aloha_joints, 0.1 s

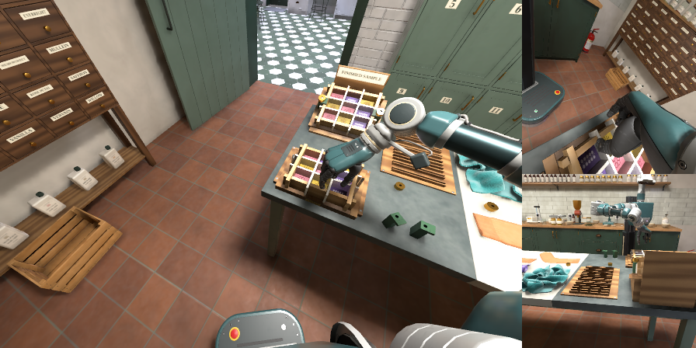R joints 97 77 -103 107 127 -69 -70, 421 -244 120, -3 3 -100, -3 100 3, 29, tips 15 15 125, 15 75 126, 6 43 74, -10 40 66, -21 39 59. Torso joints 640. Base. Camera 128 -13 556, 63 -6 -78, -10 -99 0
[1.692, 1.337, -1.795, 1.864, 2.209, -1.204, -1.229, 0.31, 0.015, 0.015, 0.125, 0.015, 0.075, 0.126, 0.006, 0.043, 0.074, -0.010, 0.040, 0.066, -0.021, 0.039, 0.059, 0.640, 0.000, 0.000, 0.000]

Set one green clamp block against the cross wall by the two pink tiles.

[1.673, 1.395, -1.773, 1.805, 2.232, -1.390, -1.456, 0.28, 0.015, 0.017, 0.125, 0.015, 0.074, 0.126, 0.005, 0.043, 0.074, -0.010, 0.040, 0.065, -0.021, 0.039, 0.059, 0.640, 0.000, 0.000, 0.000]
